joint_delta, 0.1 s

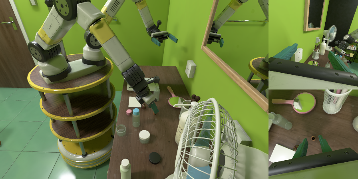R joints -21 51 -6 92 40 31 87, 656 135 52, 11 45 -88, 97 -24 0, 40. L joints 70 26 -2 117 81 88 22, 462 473 290, 90 -43 -7, -44 -89 -11, 110. Camera 1012 -341 573, -60 57 -56, 68 73 1

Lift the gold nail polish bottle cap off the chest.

R499524508489507484496500
